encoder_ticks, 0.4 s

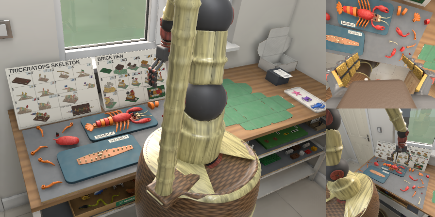R joints 34 15 25 105 0 35 -34, 456 -281 316, 0 0 -100, 0 -100 0, 132. Torso joints 379. Base. Camera -387 619 1000, 56 -61 -56, -69 -72 9
2433,2220,2331,3242,2050,2446,1662,132,379,0,0,2048

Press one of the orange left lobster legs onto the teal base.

2434,2219,2332,3243,2051,2445,1660,132,379,20,15,2048
